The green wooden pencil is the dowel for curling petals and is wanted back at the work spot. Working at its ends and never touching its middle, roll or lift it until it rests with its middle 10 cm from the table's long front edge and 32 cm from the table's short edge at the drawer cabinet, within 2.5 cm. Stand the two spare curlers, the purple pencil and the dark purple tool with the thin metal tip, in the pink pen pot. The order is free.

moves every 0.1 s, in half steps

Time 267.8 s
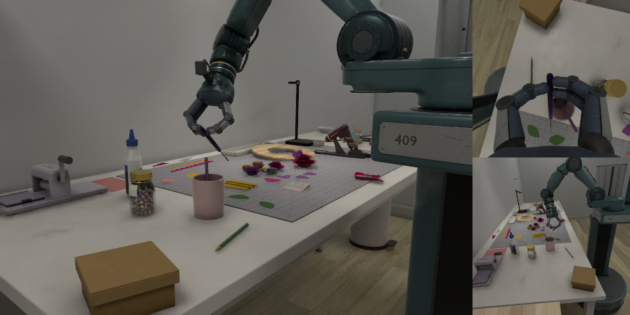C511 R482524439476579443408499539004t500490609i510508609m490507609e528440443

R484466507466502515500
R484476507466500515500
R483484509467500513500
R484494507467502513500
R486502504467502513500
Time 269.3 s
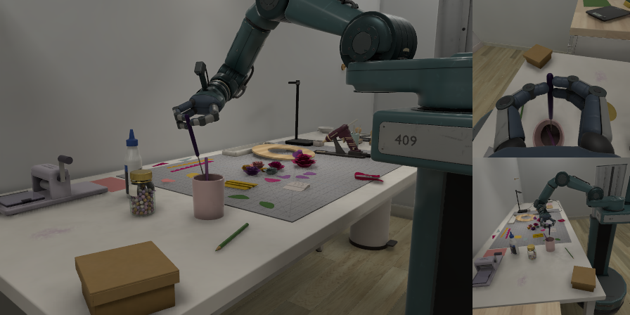C511 R473522443463539416408500540004t500490609i510508609m490507609e523460461

R507580525
R512582523
R510568519
R506548513
R505530507t500504497i500498499m500496497
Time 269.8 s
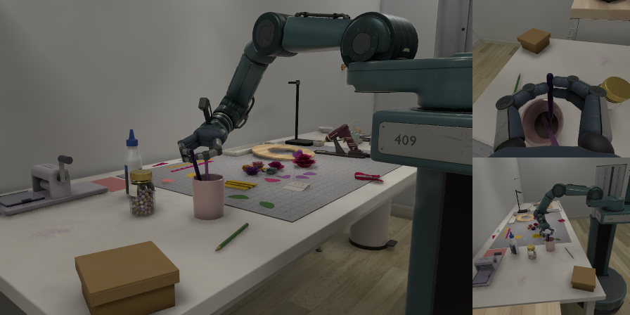C511 R475540449463538415408500540004t500490609i510508609m490507609e522476467

R503514502t500501499i500499500m500499499
R501506498t500499500i500501500m500501500
Rt500498500i500502500m500502500
Rt500496500i500504500m500504500
Rt500494500i500507500m500508500
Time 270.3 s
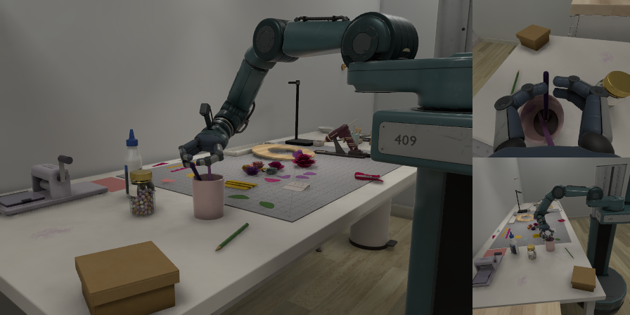C511 R475543450463539416409500541008t500487609i510510609m490509609e522478467

hold
hold
Ri500502500
R503488502t500494500i500507500m500507500
R506468510t500491501i500509500m500509500
